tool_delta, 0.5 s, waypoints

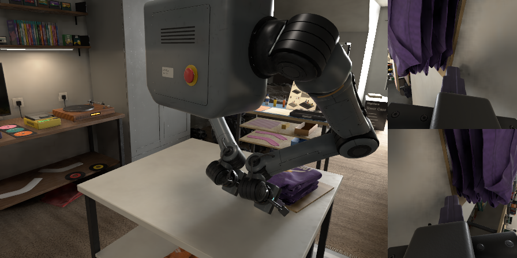R 320 544 875, 63 57 52, 44 -82 37, 0. L 222 545 992, 63 57 53, -44 82 -37, 0. Base. Camera 577, 0 29 96, 100 -1 0

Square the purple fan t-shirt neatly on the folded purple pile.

R500507510 L500493510500500500501 B500500500
